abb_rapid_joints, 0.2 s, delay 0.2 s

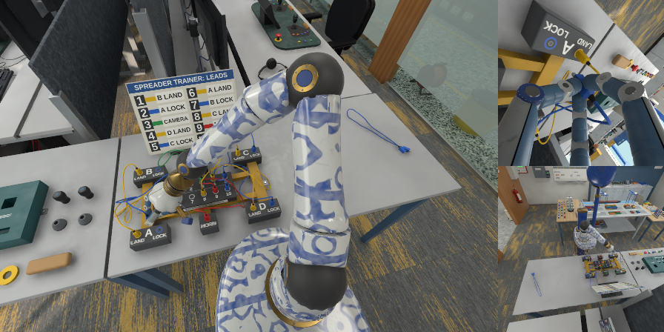R joints 18 45 62 128 -18 8 -49, 340 355 949, -6 64 -77, -7 76 64, 6, tips 0 -8 145, 12 5 146, -11 4 146. Torso joints 570. Base. Camera 11 134 1584, 56 -13 -81, -23 -97 0
MoveAbsJ [17.8,45.1,61.7,128.4,-17.6,8.0,-49.5], vmax, fine, tool0;
g_MoveTo 5.8;
Set_thumb [0.0,-7.9,144.7];
Set_index [11.7,4.6,146.0];
Set_middle [-11.5,4.3,146.2];
Set_torso [570.3];
Set_base [0.0,0.0,0.0];

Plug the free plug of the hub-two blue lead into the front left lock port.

MoveAbsJ [12.4,49.2,54.1,128.3,-20.1,2.4,-50.6], vmax, fine, tool0;
g_MoveTo 0.0;
Set_thumb [0.0,-6.4,143.5];
Set_index [-8.2,0.6,135.0];
Set_middle [8.5,0.4,135.2];
Set_base [0.0,-0.1,0.0];
